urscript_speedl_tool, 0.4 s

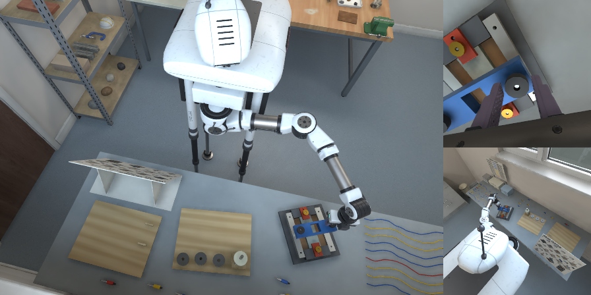R 511 1144 270, 0 100 0, 99 0 -10, 40. Base. Camera 1284, 3 87 49, 100 -3 0

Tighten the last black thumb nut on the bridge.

speedl(in_tool([0.002, -0.001, -0.002, 0.01, -0.01, -0.35]), a=5)
rq_move(255)
set_base([0.000, 0.000, 0.000])
